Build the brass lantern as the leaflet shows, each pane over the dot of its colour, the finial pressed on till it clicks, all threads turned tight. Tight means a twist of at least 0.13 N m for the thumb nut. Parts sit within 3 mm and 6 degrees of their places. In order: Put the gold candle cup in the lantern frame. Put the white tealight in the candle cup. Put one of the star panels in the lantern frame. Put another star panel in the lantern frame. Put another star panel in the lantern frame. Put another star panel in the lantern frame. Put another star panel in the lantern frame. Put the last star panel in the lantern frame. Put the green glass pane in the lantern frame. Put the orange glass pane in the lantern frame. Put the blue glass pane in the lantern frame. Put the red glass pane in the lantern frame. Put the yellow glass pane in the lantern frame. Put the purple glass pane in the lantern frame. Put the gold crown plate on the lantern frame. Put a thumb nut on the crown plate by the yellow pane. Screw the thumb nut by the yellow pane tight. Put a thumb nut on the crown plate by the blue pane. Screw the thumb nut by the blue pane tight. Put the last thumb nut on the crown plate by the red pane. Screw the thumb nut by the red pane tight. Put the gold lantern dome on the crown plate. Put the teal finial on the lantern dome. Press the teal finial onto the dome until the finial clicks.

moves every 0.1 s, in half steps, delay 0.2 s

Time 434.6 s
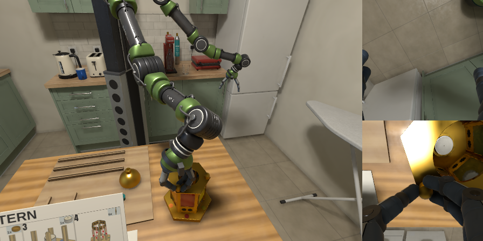C533 R498615334500600500596500529006t500489645i512509645m488514646e469548412 L599632575500600500405500531126t500575645i512426647m488426647e534548571

R500496504500574502500
R498496502500552502500i500490495
R500496502t500513494i500495498m500489496
R500496504t500502500i500501500m500499500
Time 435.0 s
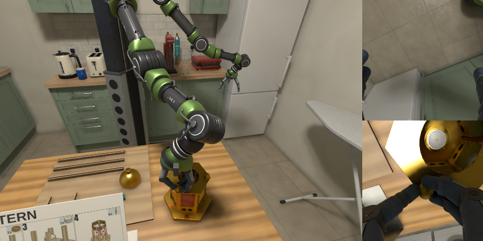C533 R498615334500600500599500490006t500488645i512507644m488514646e472540405 L599632575500600500405500531126t500575645i512426647m488426647e534548571

R500496504t500500499i500503500m500501500
R500496506t500499499i500505500m500502500
Rt500499499i500506501m500503500
Rt500496499i500511501m500506500
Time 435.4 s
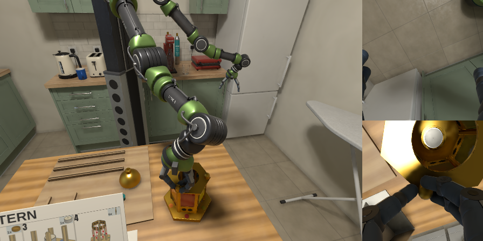C533 R499615335499600499599501483009t500485646i512506644m488516646e472539404 L599632576500600500405500531126t500575645i512426647m488426647e534548571

Rt500495500i500513502m500507500
R496498504500500500500i500509501m500503500
Rm500499501
Ri500501501
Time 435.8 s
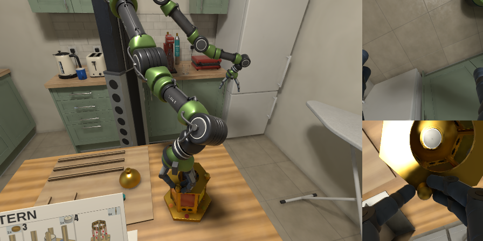C533 R499615335500600500598500482022t500480645i512518645m488522646e472539404 L599632575500600500405500531126t500575645i512426647m488426647e534548571

R498494504498500498500
R498478504492500494500
R494460506482498490500t500495500i500505500m500504499
R478454517470494487500t500494500i500506500m500506500
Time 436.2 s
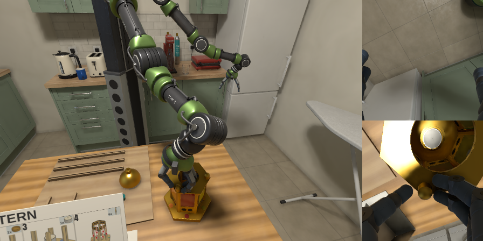C533 R499615335500600499598500482024t500479645i512520646m488520647e472541405 L599632575500600500405500531126t500575645i512426647m488426647e534548571

R459462533462490485500
R431476552464484489500
R404490569474478497500
R382506579488472506500
